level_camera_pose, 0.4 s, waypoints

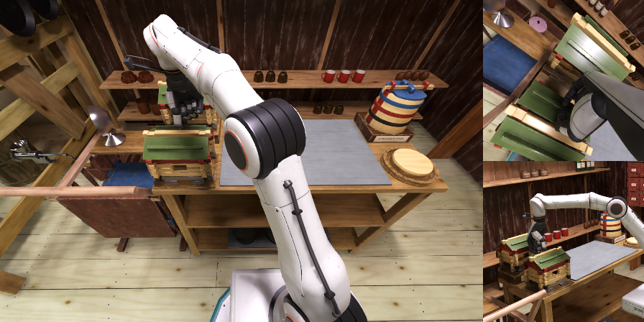R -212 461 570, 0 88 -47, 1 47 88, 0, tips 25 52 154, 26 80 156, 9 64 88, -14 60 80, -31 59 72. Base. Camera 634, 0 74 67, 100 0 0
R447615392500588453501547588000t500500500i500500500m500500500r500500500l500500500 B500500500

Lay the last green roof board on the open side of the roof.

R447615392500588453501547588004t500497500i499503500l501500500
